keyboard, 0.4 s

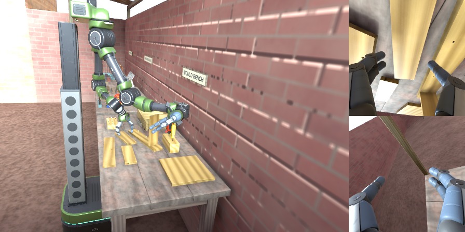R -47 390 986, -70 31 -65, -45 51 73, 94, tips 0 -56 145, 12 55 147, -12 55 146. L -324 687 1582, 10 98 -14, 80 0 60, 90, tips 0 55 145, 12 -53 146, -12 -53 147. Base. Camera 745, 3 31 95, 100 -8 0

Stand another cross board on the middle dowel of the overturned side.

L> f38 w2
